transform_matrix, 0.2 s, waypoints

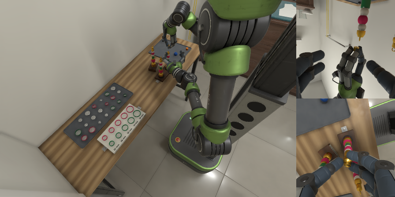R 430 -117 1033, 1 0 -100, -97 24 -1, 6, tips 0 -12 145, 12 10 147, -12 11 147. L 362 -63 1025, 52 -85 0, 85 52 0, 71, tips 0 45 146, 12 -44 146, -12 -43 147. Base. Camera 29 603 1629, 38 -42 -82, -82 -57 -8
right matrix: -0.238 -0.971 0.006 0.430 -0.971 0.238 0.001 -0.117 -0.002 -0.005 -1.000 1.033; gripper: 0.006; thumb: 0.000 -0.012 0.145; index: 0.012 0.010 0.147; middle: -0.012 0.011 0.147
left matrix: 0.002 0.854 0.519 0.362 -0.004 0.519 -0.854 -0.063 -1.000 -0.001 0.004 1.025; gripper: 0.071; thumb: 0.000 0.045 0.146; index: 0.012 -0.044 0.146; middle: -0.012 -0.043 0.147
base: 0.000 0.000 0.000

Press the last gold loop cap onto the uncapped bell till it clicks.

right matrix: -0.234 -0.972 0.005 0.429 -0.972 0.234 0.004 -0.110 -0.005 -0.004 -1.000 1.034; gripper: 0.004; thumb: 0.000 -0.011 0.144; index: 0.012 0.009 0.146
left matrix: 0.002 0.852 0.523 0.362 -0.003 0.523 -0.852 -0.064 -1.000 0.000 0.004 1.024; thumb: 0.000 0.044 0.146; index: 0.012 -0.043 0.146
base: 0.000 -0.001 0.000
